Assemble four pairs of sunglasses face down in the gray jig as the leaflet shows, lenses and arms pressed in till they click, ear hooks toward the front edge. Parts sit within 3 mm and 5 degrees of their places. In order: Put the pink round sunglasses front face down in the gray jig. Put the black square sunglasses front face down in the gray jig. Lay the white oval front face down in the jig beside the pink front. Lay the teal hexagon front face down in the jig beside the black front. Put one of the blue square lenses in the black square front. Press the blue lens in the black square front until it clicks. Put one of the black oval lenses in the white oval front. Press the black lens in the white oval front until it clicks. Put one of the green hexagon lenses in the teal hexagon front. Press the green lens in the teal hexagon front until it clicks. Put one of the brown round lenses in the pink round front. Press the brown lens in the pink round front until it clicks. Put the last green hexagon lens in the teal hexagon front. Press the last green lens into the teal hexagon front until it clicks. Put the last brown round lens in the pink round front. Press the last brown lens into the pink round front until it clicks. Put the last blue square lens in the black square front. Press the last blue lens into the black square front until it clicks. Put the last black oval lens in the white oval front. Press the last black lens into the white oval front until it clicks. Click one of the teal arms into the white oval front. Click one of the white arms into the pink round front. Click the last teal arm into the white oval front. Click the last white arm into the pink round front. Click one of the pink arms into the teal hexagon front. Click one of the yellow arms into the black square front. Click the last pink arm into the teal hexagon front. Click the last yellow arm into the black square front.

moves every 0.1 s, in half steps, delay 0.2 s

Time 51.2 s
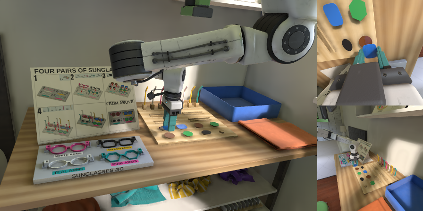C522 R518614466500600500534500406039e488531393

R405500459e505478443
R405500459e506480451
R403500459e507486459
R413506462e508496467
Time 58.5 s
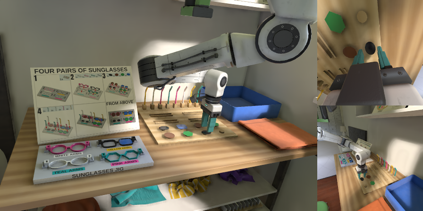C522 R568620487500600500533500405043e503548439

R500522500
R500518498498498500500
R500512498
R500504500500500500500
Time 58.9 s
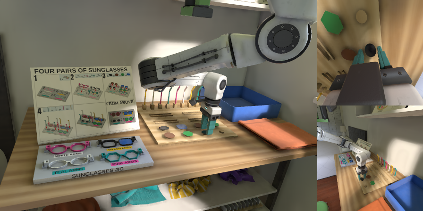C522 R568625487500600500533500406043e503550438

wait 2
R502498500500500500487
hold
R500500500
hold
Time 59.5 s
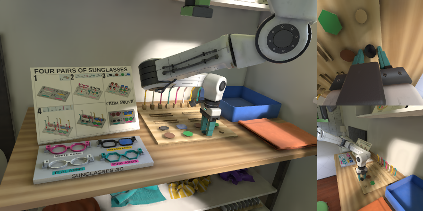C522 R569625487500600500533500406043e504550438

hold
hold
R500496498
R500480498500500500495
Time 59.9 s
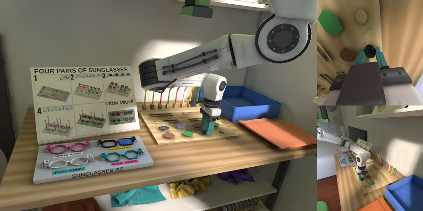C522 R568625487500600500533500406033e504550438

R496462496
R474450485e474464481
R450450470e460456454
R428466456e455462425
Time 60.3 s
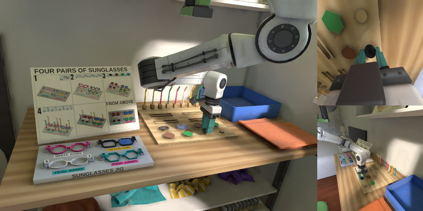C522 R567620486500600500533500406033e501546437

R417488447e459470406
R411498444500498500500e464470395
R411500442e472468397
R411500442
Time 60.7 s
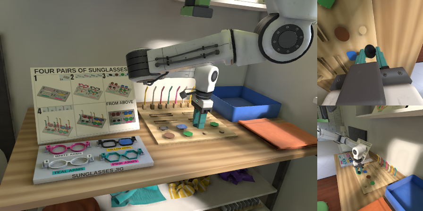C522 R551614476500600500533500406033e491538418

R411500444
R411500444
R411500444498498500500
R409500444
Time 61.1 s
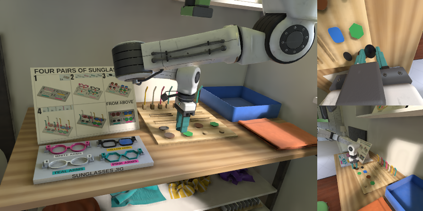C522 R532614464500600500534500406033e488531395

R409500442
R411498442
R411498444
R411500444e515474442
